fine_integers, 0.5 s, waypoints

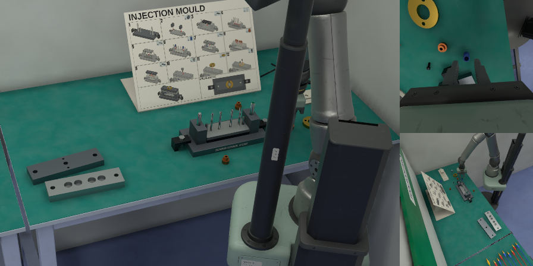R 397 86 61, 0 0 -100, -98 -20 0, 32. Base. Camera -1151 245 1173, 79 5 -61, 11 -99 7
39732,8609,6070,24343,-19853,55,3173,0,0,0

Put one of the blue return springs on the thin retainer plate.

39670,8738,2645,24347,-19844,56,3173,-1,-1,0
